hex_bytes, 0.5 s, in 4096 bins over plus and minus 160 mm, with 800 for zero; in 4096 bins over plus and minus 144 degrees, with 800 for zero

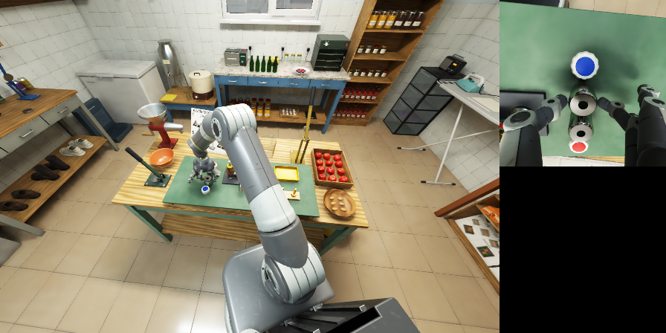R -251 798 599, -3 100 1, -100 -3 9, 55, tips 0 -40 176, 30 103 173, 0 38 178, -30 98 175. Base. Head -19 49. Camera 897, 0 76 66, 100 0 0

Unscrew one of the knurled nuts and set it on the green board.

7FB80E5C38007F099A9228007E58008008E375180081980080091573D800800800800800
